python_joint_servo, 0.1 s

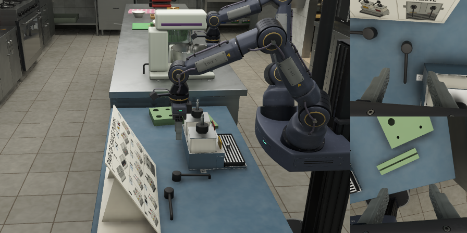R joints 4 -2 -8 108 -21 71 4, 341 -347 270, 0 0 -100, -17 -98 0, 61. L joints -16 39 -16 79 -11 66 7, 544 196 195, 0 0 -100, -3 -100 0, 57. Torso joints 528. Base. Camera 668 1473 820, -8 -91 -40, -100 8 1
right.servo_j([0.071, -0.041, -0.145, 1.890, -0.369, 1.235, 0.070])
right.gripper.move(0.061)
left.servo_j([-0.280, 0.672, -0.273, 1.373, -0.196, 1.148, 0.115])
left.gripper.move(0.057)
torso.move(0.528)
base.move(0.000, 0.000, 0.000)

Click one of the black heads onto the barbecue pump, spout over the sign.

left.servo_j([-0.248, 0.734, -0.282, 1.400, -0.194, 1.048, 0.136])
